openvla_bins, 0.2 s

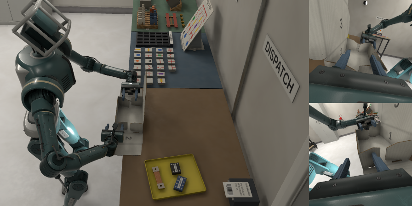R -210 125 1637, 2 -43 90, 100 5 0, 66. L -143 -26 1769, -1 68 -74, -100 -3 -1, 60. Base. Camera 2125, 3 -75 -66

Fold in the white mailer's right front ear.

126 118 140 145 134 134 152 128 128 128 128 128 128 139 128 128 128
